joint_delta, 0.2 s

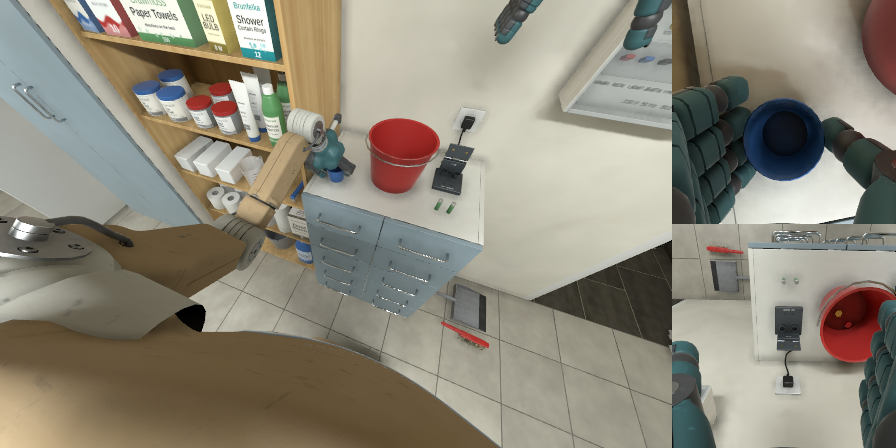R joints 116 18 0 19 -114 -83, 667 -149 492, 0 0 -100, -1 100 0, 156, tips 0 -96 181, 43 93 184, 14 93 184, -14 93 184, -43 93 184. L joints 30 17 86 -160 83 -92, 685 266 54, 50 -10 -86, -18 -98 1, 60, tips 0 45 180, 43 -41 183, 14 -41 183, -14 -41 183, -43 -41 183. Torso joints 661. Camera 91 29 599, 54 21 -82, 37 -93 0

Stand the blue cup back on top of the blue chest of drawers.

R500500490500500500500i500500500m500500500r500500500l500500500 L501502503502504501508t500506500i500494500m500494500r500493500l500494500
